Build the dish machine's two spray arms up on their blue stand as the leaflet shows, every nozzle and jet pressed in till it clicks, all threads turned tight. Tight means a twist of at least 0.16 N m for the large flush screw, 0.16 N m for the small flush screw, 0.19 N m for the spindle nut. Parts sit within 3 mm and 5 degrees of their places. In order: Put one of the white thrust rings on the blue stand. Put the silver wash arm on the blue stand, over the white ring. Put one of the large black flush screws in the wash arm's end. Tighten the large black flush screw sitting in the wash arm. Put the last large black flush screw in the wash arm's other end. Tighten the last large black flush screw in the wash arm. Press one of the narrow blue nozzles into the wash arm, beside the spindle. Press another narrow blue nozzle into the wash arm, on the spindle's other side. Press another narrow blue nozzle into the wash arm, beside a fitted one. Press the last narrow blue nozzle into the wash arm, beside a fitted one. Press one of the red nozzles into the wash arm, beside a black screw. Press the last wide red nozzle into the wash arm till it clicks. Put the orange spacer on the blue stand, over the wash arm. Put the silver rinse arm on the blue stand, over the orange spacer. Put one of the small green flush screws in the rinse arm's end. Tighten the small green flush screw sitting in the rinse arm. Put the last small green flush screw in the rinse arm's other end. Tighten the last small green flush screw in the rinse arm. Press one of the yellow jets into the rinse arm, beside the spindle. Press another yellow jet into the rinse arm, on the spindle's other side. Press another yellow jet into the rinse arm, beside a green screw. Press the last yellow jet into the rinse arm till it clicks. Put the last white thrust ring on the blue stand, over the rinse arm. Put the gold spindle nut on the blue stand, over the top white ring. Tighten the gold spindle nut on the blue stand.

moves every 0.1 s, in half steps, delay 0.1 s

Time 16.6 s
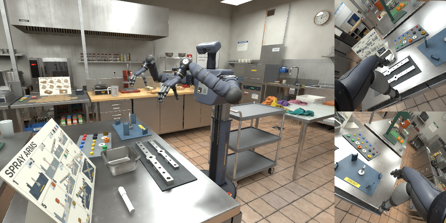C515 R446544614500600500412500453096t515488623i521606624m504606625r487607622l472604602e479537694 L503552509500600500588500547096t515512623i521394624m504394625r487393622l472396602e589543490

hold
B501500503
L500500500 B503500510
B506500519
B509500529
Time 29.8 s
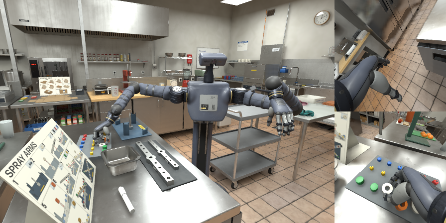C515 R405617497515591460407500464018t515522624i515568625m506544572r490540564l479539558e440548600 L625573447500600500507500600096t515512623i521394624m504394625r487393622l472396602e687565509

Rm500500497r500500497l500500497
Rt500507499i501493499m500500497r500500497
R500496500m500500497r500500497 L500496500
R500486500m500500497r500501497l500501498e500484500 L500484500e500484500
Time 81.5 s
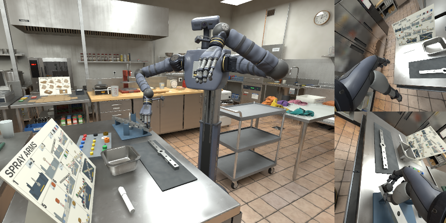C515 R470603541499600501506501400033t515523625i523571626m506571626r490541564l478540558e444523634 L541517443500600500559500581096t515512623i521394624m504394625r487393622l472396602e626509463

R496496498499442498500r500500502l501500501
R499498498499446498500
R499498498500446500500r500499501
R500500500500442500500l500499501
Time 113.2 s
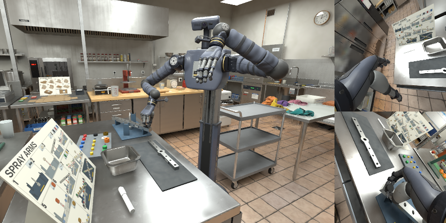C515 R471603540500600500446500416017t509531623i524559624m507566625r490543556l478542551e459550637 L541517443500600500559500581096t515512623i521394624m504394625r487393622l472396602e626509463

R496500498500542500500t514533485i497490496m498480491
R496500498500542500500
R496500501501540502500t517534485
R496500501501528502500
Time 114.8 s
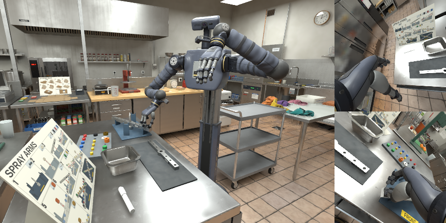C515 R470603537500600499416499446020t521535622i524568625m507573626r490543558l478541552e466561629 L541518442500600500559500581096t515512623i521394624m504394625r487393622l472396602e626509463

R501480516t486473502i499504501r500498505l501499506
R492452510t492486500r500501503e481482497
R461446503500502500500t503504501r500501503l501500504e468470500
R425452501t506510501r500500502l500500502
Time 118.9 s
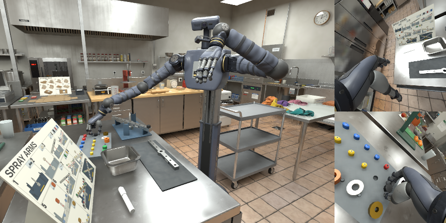C515 R381616535500600500412500452023t515525624i524563626m507564626r490540566l478539560e453549606 L541517443500600500559500581096t515512623i521394624m504394625r487393622l472396602e626509463

Rt501509498i499493499m499497498r500500499l500500499
Rt501514497i499491498m499495497r500500497l501500497
Ri499493498
Rr500500497
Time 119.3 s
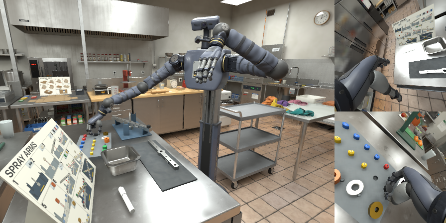C515 R381616535500600500412500452021t515526624i524561625m506563625r490540563l479539557e453549606 L541517443500600500559500581096t515512623i521394624m504394625r487393622l472396602e626509463

R500496500i499493498r500500497l501500498
R500478500l500500498
R498454501r500500497l500500498
R500432500m500495499r500500497l500500498
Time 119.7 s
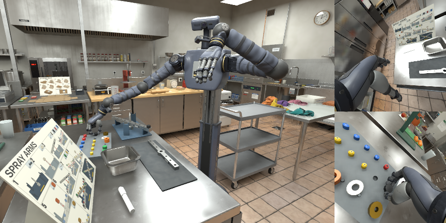C515 R381613535500600500412500452021t515526624i524561625m506563625r490540561l479539555e452548608 L541517443500600500559500581096t515512623i521394624m504394625r487393622l472396602e626509463

R501420502500502500500
R501422502t501513497r500501498l500501498
R500434500t501515497i498492498m500494498r500501498l500501498
R500462500t501516496i498491497
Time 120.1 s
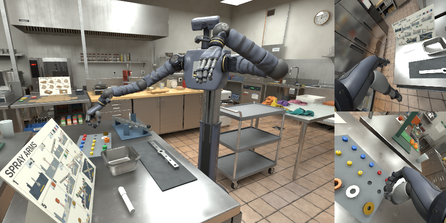C515 R381595535500600500412500453020t515527624i524562625m506563625r490540558l479540553e449543612 L541517443500600500559500581096t515512623i521394624m504394625r487393622l472396602e626509463

Rm500493497r500501499l500501499
Rl500501499
hold
Rr499501499 B500500501
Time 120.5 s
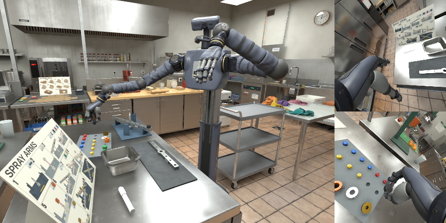C515 R381594535500600500412500453020t514527624i524561625m506563625r490541557l478541551e449543613 L541517443500600500559500581096t515512623i521394624m504394625r487393622l472396602e626509463

B500500508
B500500522
R502498496 L503500498 B500500537
B500500550
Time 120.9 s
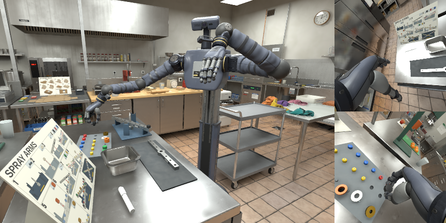C515 R386594519501600500416500446020t514527624i524561625m506563625r490542556l478541551e448543605 L552517441500600500553500585096t515512623i521394624m504394625r487393622l472396602e634509466

R504498495 L508500497 B500500561
R502498496501498502500 B500500568
R503498498 B500500571
R503498500500500500500 L501500502 B500500569
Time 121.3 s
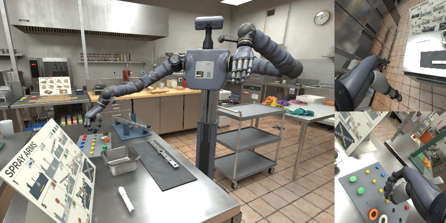C515 R406594481500600500430500429020t514527624i524561625m506563625r490542556l478541551e448543579 L585517439500600500534500594096t515512623i521394624m504394625r487393622l472396602e658509480

R501500502 B500500565
R498500501 B500500558
B500500548
R497500502 B500500534
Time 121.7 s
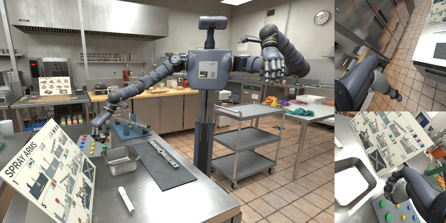C515 R427594455500600500442500418020t514527624i524561625m506563625r490542556l478541551e453543556 L610518443500600500518500598096t515512623i521394624m504394625r487393622l472396602e676509497

L496498501 B500500519
R496502505
R493502505 L493498500
R495500503 L496500501
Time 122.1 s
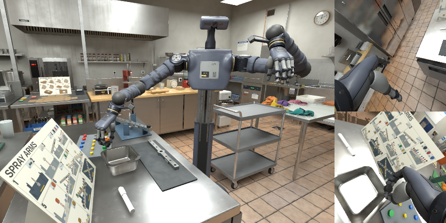C515 R429594452500600500444500417020t514527624i524561625m506563625r490542556l478541551e454543552 L612517443500600500516500599096t515512623i521394624m504394625r487393622l472396602e679509500

hold
hold
Rt503516496i498490497m500494498r500501500
hold
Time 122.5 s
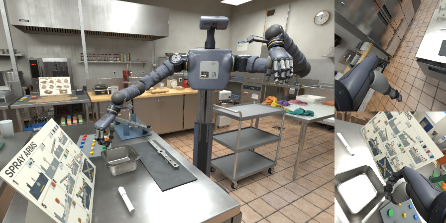C515 R429594452500600500444500417020t514527624i524561625m506563625r490542556l478541551e453543552 L612517443500600500516500599096t515512623i521394624m504394625r487393622l472396602e679509500

hold
R494486523
R491470550t501512497i499492497m500496498
R487456572i499491497
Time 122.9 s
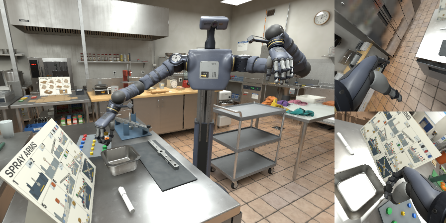C515 R427590459500600500444500417020t515527624i524561625m507563625r490543556l478541551e450542558 L612518443500600500516500599096t515512623i521394624m504394625r487393622l472396602e679509500

R485448586500502500500t501515496i499490497m499495498
R480444594t502517496m499494498
R482446596t502517495i498489497m499493498
R481452599500500497500
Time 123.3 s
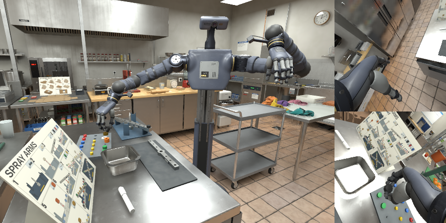C515 R422578480499600500443499418020t515527624i524561626m506563626r490543556l478541551e441530578 L612517443500600500516500599096t515512623i521394624m504394625r487393622l472396602e679509500

R481462601500502497500
R484476599
R484488596e499304540
R482496600502500499500e518330522
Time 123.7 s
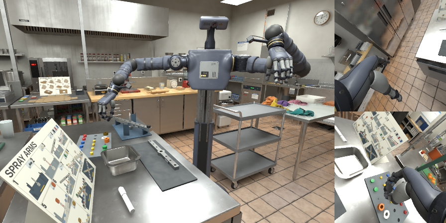C515 R418574498500600500442500418020t515527624i524561626m506563626r490543556l478541551e436495593 L612517444500600500516500599096t515512623i521394624m504394625r487393622l472396602e679509500

R478496608e529368524
R480498611502502499500
R479500613t502515496i498490496m500495498
R479502613t502514496r500501499
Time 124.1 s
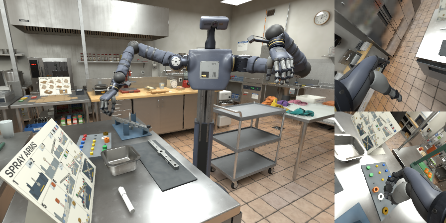C515 R412574525500600500442500419020t515527624i524561626m506563626r490543556l478541551e443472599 L612517443500600500516500599096t515512623i521394624m504394625r487393622l472396602e679509500

R477500611500502500500t502513497i498491496m500496498
R479500610t502512497i498492497
R481502609502502499500
R481502609m500497499
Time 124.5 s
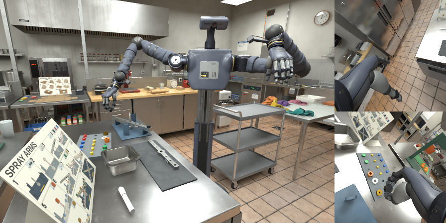C515 R407574549500600500440500420020t515526624i524561625m506563625r490543556l478541551e449466610 L612517443500600500516500599096t515512623i521394624m504394625r487393622l472396602e679509500

R481500609
R479500610
R479500610500502500500
R479500610
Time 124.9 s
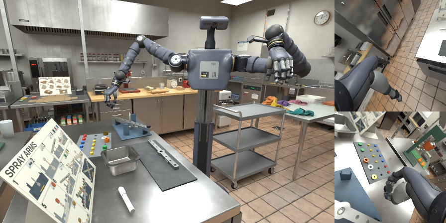C515 R402574570500600500440500420020t515526624i524561625m506563625r490543556l478541551e454463618 L612517443500600500516500599096t515512623i521394624m504394625r487393622l472396602e679509500

R480500607502502499500
R480500607
R480500604
R482500593
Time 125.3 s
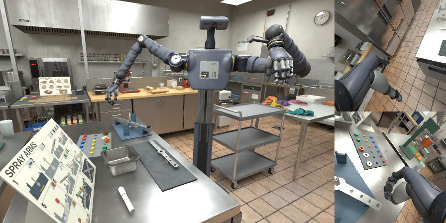C515 R396574595500600500439500421020t515526624i524561625m506563625r490543556l478541551e456463622 L612517443500600500516500599096t515512623i521394624m504394625r487393622l472396602e679509500

R485500576500502500500
R490500546
R499500516
Rt501512497
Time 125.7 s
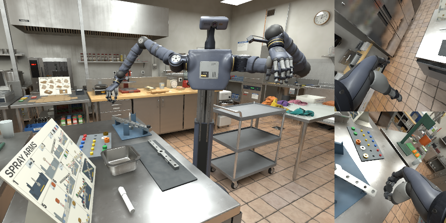C515 R394574604500600500438500421020t515526624i524561625m506563625r490543556l478541551e456465623 L612517443500600500516500599096t515512623i521394624m504394625r487393622l472396602e679509500

hold
hold
hold
R498502501 L501502502
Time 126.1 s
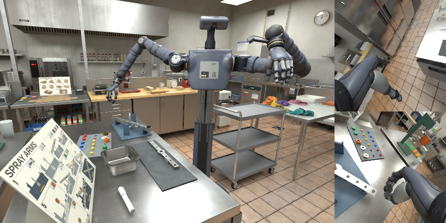C515 R394574604500600500438500421020t514526624i524561625m506563625r490543556l478541551e456464623 L612517443500600500516500599096t515512623i521394624m504394625r487393622l472396602e679509500

R498514501e502514503 L500512500e500512500
R500530500e502530503 L500530500e500530500
R502542499e501542502 L500544500e500542500
R500550497e498548501 L500552500e501548502
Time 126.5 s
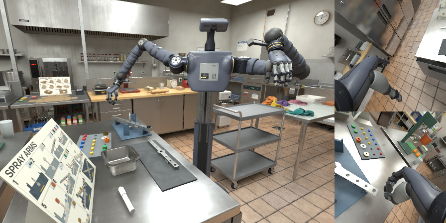C515 R394581604500600500438500421020t514526624i524561625m506563625r490543556l478541551e456471624 L612525443500600500516500599096t515512623i521394624m504394625r487393622l472396602e679514500

R500552497e497548502 L500550500e501546502
R500542500e498540501 L500540500e501540502
R500534503e500534500 L500534500e500534500
R501530502e502532499 L501532502e500534500
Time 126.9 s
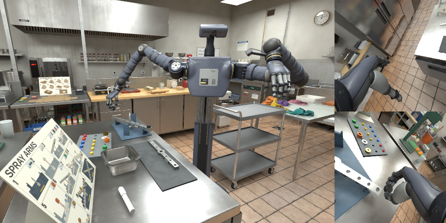C515 R394590604500600500438500421020t514526624i524561625m506563625r490543556l478541551e455480624 L612533443500600500516500599096t515512623i521394624m504394625r487393622l472396602e679524500

R500530500e503532498 L503530500e499534498
R500522500e505526497 L502522499e498528497
hold
hold
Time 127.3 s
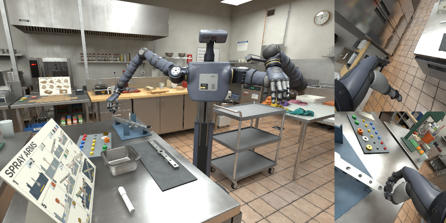C515 R394594603500600500438500421020t514526624i524561625m506563625r490543556l478541551e456485624 L612538443500600500516500599096t515512623i521394624m504394625r487393622l472396602e679529500

hold
hold
hold
R502502499
R502506496
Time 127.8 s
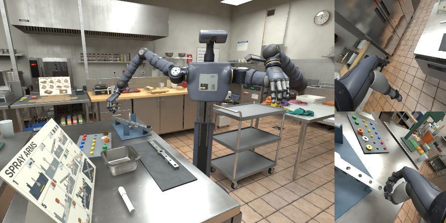C515 R394594604500600500438500421020t514526624i524561625m506563625r490543556l478541551e456485624 L612538443500600500516500599096t515512623i521394624m504394625r487393622l472396602e679529500

R504508495
R504508495
R503510493
R503510493
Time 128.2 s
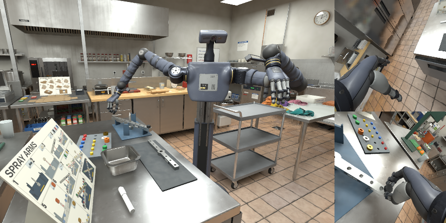C515 R395596602500600500438500421020t514526624i524561625m506563625r490543556l478541551e456486624 L612538443500600500516500599096t515512623i521394624m504394625r487393622l472396602e679529500

R504510495
R504508495
R504508495
R502510496
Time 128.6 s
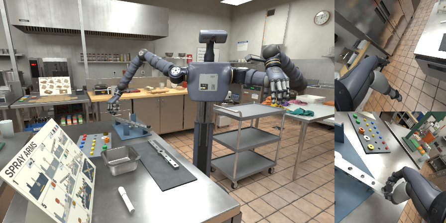C515 R395598601500600500438500421020t514526624i524561625m506563625r490543556l478541551e455487625 L612538443500600500516500599096t515512623i521394624m504394625r487393622l472396602e679529500

R502510496
R500510497
R500512500
R501512502
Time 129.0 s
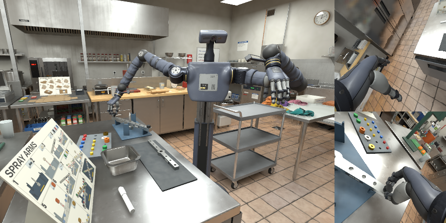C515 R396600601500600500438500421020t514526624i524561625m506563625r490543556l478541551e455489625 L612538443500600500516500599096t515512623i521394624m504394625r487393622l472396602e679529500

R500510500
R500510500
R500510500
R500500500t503513497i498491497
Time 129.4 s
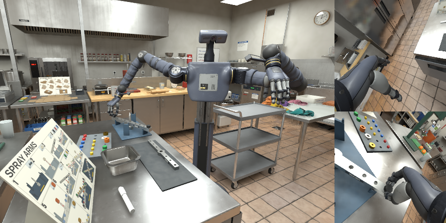C515 R396602601500600500438500421020t514526624i524561625m506563625r490543556l478541551e454491626 L612538443500600500516500599096t515512623i521394624m504394625r487393622l472396602e679529500

Rt503515497i498490497m500496499
hold
R500500500t503515496
hold
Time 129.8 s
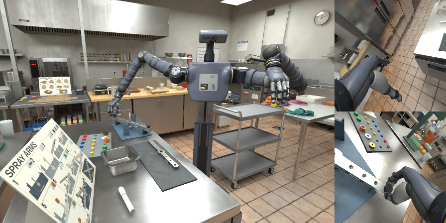C515 R396602601500600500438500421020t514526624i523561625m506563626r490543556l478541551e454490625 L612538443500600500516500599096t515512623i521394624m504394625r487393622l472396602e679529500

hold
R497500500501534502500t502513497i499491497
R496500498501570502500t502512497i499492497
R500500500500582500500t502514497i499491497
R501502502499578498500t503517496i498491497e555562586
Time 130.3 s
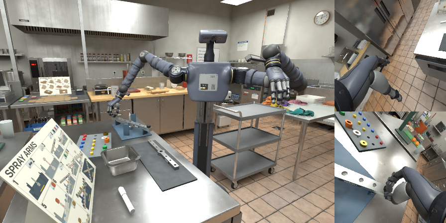C515 R395602601500600501416500446020t514526624i524560625m506562626r490543556l478541551e461493636 L612538443500600500516500599096t515512623i521394624m504394625r487393622l472396602e679529500

R501502502499578498500t504518495i498490497m500495498e536562558
R497502500501586502500m500494498
R494502499503598500500i498489496e490556510
R496502501500604500500
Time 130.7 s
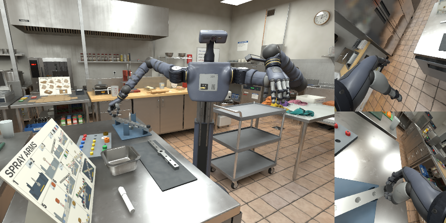C515 R396602601500600500400500506020t514527624i524561625m506563626r490543556l478541551e465507645 L612538443500600500516500599096t515512623i521394624m504394625r487393622l472396602e679529500

R496502501501604502500
R496502501503604500500
R497502502502604499500
R498502501500604500500
